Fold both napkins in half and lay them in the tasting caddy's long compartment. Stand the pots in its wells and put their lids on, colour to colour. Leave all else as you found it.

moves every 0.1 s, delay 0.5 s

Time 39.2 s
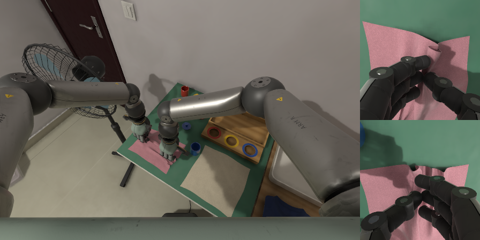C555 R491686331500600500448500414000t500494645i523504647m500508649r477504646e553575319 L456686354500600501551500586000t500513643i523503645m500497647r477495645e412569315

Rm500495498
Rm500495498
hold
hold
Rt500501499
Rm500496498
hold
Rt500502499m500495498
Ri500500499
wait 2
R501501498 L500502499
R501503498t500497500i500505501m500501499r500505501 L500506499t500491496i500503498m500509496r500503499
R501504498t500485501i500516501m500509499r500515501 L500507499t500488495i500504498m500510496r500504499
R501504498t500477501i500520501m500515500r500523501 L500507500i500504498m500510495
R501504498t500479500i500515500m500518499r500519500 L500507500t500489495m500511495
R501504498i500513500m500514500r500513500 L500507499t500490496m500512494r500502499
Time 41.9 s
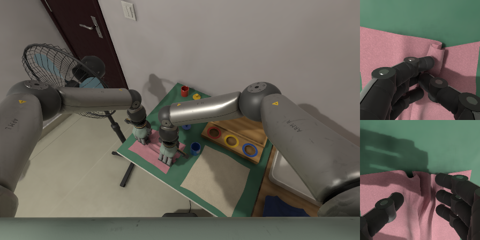C555 R491691330500600500448500414040t500470645i523527647m500528647r477527647e552578318 L456694355500600500551500586000t500507641i523507643m500496648r477500643e415574314

R501510499498500502500
R499506495
R496501492
R495501490
R495501490
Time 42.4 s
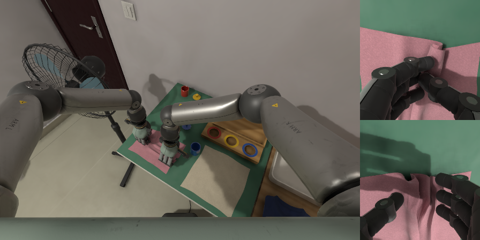C555 R491694330496600494448493415040t500470645i523528647m500528647r477528647e553581318 L456695355500600500551500586000t500507641i523507643m500496648r477500643e415574314

R497501492t500503500
Ri500499500m500498500r500498500
Rt500506499i500497499m500496499r500496499
Rt500510498i500495499m500495499r500495499
Rt500509498r500496499
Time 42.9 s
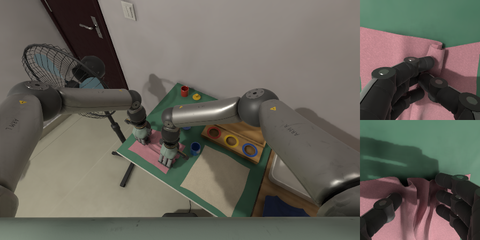C555 R490696328496600494448492415043t500467645i523528647m500528647r477528647e552582317 L456695355500600500551500586000t500507641i523507643m500496648r477500643e415574315

hold
Rt500504500i500498500m500498500r500497500
Rt500502500r500498500
R502499500500500500500t500504500i500497500m500497500r500497500
R503499502502500499500t500506499i500497499m500496499r500496499
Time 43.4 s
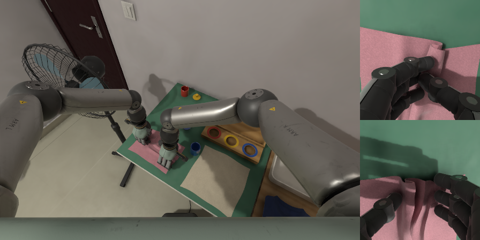C555 R489696327496600493448492415035t500471644i523524646m500524646r477524646e552583317 L456695355500600500551500586000t500507641i523507643m500496648r477500643e415574314

R504499505504500498500i500497499
R504499505504500497500t500505499i500496500m500496500r500496500
R504499504503500498500m500497500r500497500
R502499501503500499500t500503500i500497500m500497500
Rt500498502i500501501m500501501r500500501
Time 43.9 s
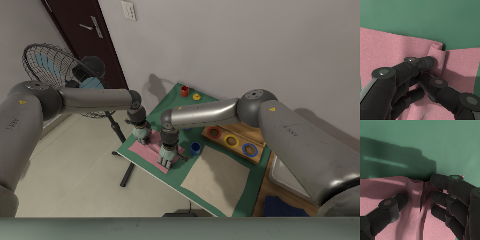C555 R490697327496600494448493415025t500477643i523521646m500520646r477520646e552583317 L456695355500600500551500586000t500507641i523507643m500496648r477500643e415574314

Rt500500502i500499501m500498501r500497501
Rt500501502i500498501m500497501
Rt500503501i500496500r500496500
Rt500504500i500496500m500495500r500495500
Rt500505500i500496500m500495500r500495500
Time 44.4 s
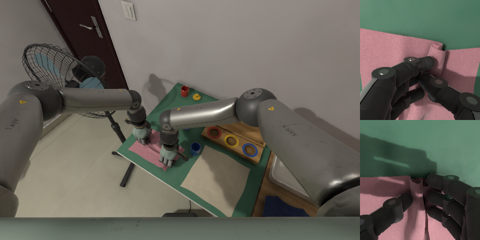C555 R491697329500600500448499414017t500482643i523517645m500517646r477516646e551582317 L456695355500600500551500586000t500507641i523507643m500496648r477500643e415574314

R501500500t500505500i500496500m500495500r500495500
Rt500505500i500495500m500494500r500495500
Rt500505500i500495500m500494500r500495500
Rt500505500i500495500m500493499r500495500
Rt500506500i500495500m500498499r500494500
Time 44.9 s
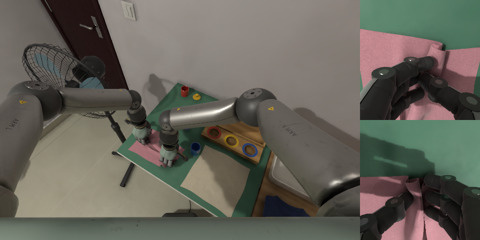C555 R491696329499600500448499414012t500484645i523513646m500513647r477511647e551582317 L456695355500600500551500586000t500507641i523507643m500496648r477500643e415574315

Rt500507499i500495500r500494500
Rt500507499i500495500
Rt500507499i500494500
Rt500503499i500498499m500498499r500497499
Rt500506497i500497498m500496499r500495498
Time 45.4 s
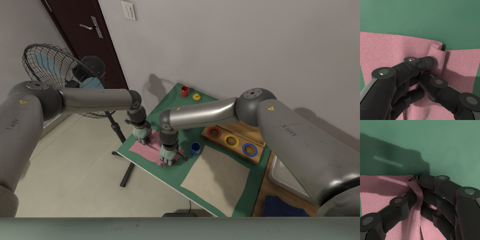C555 R491696330499600499448499414005t500488646i523507647m500511648r477504647e551582317 L456695355500600500551500586000t500507641i523507643m500496648r477500643e415574315

Rt500509495i500495497m500493498r500494497
Rt500511495m500492498r500493497
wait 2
R501494499 L501494499
R501488499m500492497 L501489499
R500483500 L502485498
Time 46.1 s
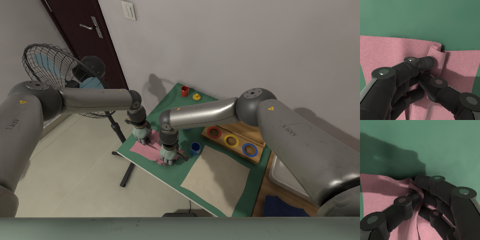C555 R491696330499600500448499414001t500492645i523502646m500511647r477501647e551582317 L456695355500600500551500586000t500507641i523507643m500496648r477500643e415574315

R500481499 L502484498t500493497
R500482499e500489504 L502485498
R500486499e498488504 L501488498
R501492499e498494502 L501493499i500497500m500509495e503494503
Re500501500
Lt500495498i500496501m500508495r500499501
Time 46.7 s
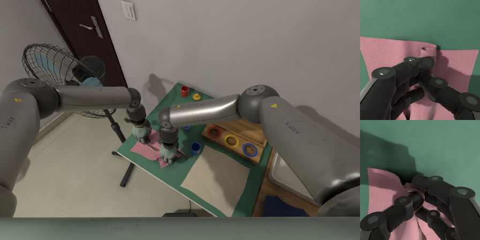C555 R491691330500600500448500414001t500493645i523501645m500511648r477498646e552578318 L456690354500600501551500586000t500507641i523507643m500496648r477500643e413571314

Lt500502501i500494502m500504497r500496502
Lt500506502i500493503m500502498r500494502
Lt500506502r500495502
L500500499i500496502m500502499
L501502500t500507501i500492501m500495500r500493501
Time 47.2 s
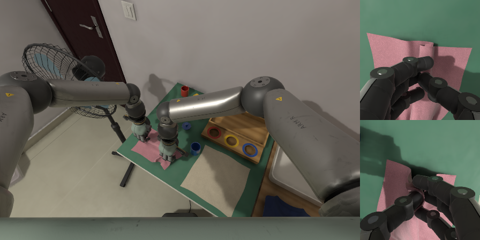C555 R491686330500600500448500414001t500493645i523501645m500512648r477498646e553575319 L457686354500600500551500586000t500506641i523505643m500495648r477500643e412568315

L501505501t500512501i500485501m500487500r500485501
L501507501t500515502i500480501m500486500r500481501
L501507501i500482500m500485500
L501506501t500507501m500489500
L501506501
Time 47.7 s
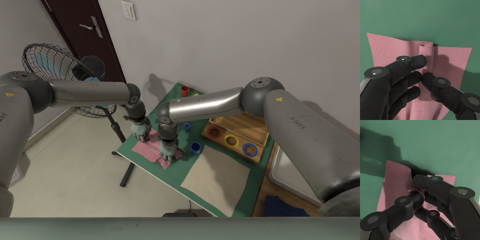C555 R491686330500600500448500414001t500493645i523501645m500512648r477498646e553575319 L457686354500600500551500586000t500512643i523498646m500495647r477494646e413569315

L501506501i500498500
L501507500
L501507500
L501508499
L501507499
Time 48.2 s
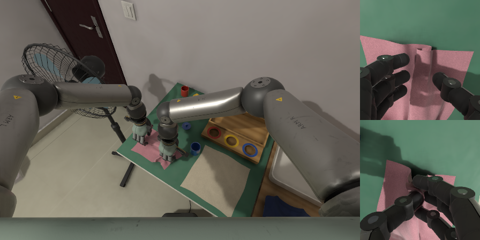C555 R491686330500600500448499414001t500493645i523501645m500512648r477498646e553575319 L457690356500600500551500586032t500526645i523476646m500477647r477475647e415571315

L501506499
hold
hold
hold
Lt500497500i500502500m500502500r500502500
